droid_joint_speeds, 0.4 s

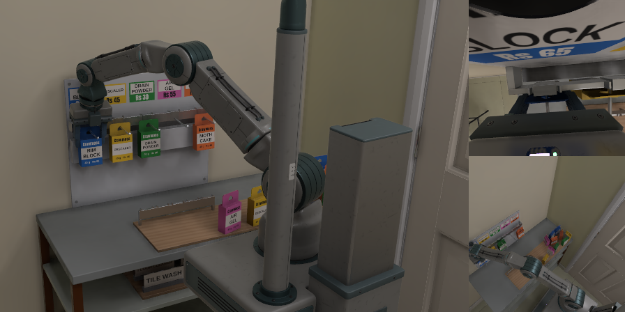R joints -18 49 0 60 -7 58 27, 739 203 230, 26 -2 -97, -9 -100 -1, 63. Torso joints 532. Base. Camera -882 835 818, 76 -54 -34, -57 -82 3

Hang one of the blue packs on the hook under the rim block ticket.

[-0.03, -0.15, -0.01, 0.24, -0.01, -0.09, 0.03, 0.32, 0.000, 0.000, 0.000, 0.000]
